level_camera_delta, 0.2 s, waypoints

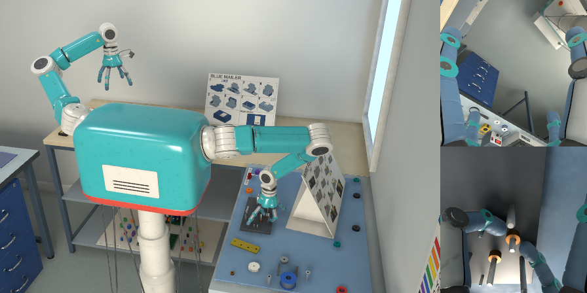R 192 1155 1435, -1 100 -1, 52 0 -85, 23, tips 0 -19 110, 92 0 112, 0 18 110, -95 0 110. L -456 689 1785, 0 100 0, 97 0 -25, 126, tips 0 73 123, 73 0 123, 0 -73 123, -73 0 123. Base. Camera 1175, 0 49 87, 100 0 0

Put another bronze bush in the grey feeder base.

R500501500500500500507t500497502i504500496m500505502r499500499 L500500500 B500500500
